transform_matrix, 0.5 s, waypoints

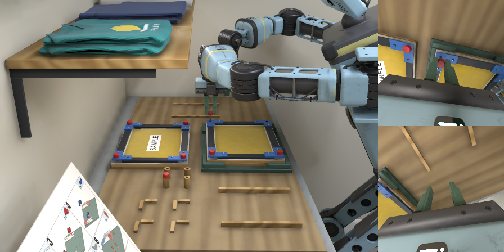R 538 -227 118, 0 0 -100, -1 -100 0, 40. L 565 -35 101, 0 0 -100, -97 -26 0, 16. Base. Camera 233 1384 655, 26 -88 -39, -96 -28 -1
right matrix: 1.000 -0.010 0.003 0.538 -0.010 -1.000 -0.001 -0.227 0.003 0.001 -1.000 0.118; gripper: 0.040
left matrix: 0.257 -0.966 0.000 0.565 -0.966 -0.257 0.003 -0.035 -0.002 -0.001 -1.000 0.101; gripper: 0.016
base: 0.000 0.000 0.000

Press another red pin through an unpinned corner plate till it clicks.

left matrix: 0.257 -0.966 0.003 0.565 -0.966 -0.257 -0.006 -0.035 0.006 -0.001 -1.000 0.092; gripper: 0.000
